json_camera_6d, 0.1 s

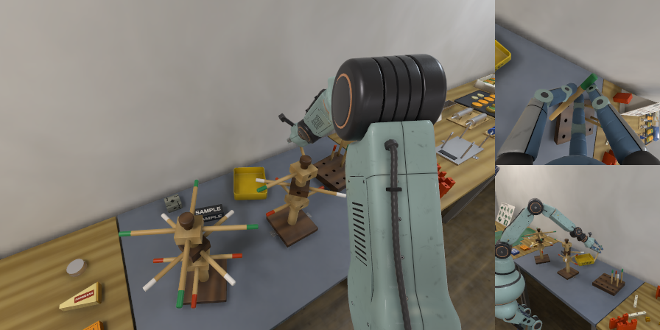R 194 -109 893, 3 0 100, 90 -43 -3, 17, tips 0 -9 148, 14 16 156, -15 12 156. Base. Head -29 42. Camera 730, 0 -74 -67
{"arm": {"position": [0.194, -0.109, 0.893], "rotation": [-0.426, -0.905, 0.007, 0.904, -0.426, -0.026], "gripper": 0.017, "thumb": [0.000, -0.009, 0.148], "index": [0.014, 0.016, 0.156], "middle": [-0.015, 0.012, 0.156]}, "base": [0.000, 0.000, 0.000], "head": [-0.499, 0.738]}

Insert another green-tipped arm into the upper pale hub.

{"arm": {"position": [0.160, -0.104, 0.877], "rotation": [-0.468, -0.869, 0.163, 0.878, -0.478, -0.027], "gripper": 0.002, "thumb": [0.000, -0.004, 0.146], "index": [0.014, 0.013, 0.156], "middle": [-0.015, 0.008, 0.156]}, "base": [0.000, 0.000, 0.001], "head": [-0.496, 0.738]}
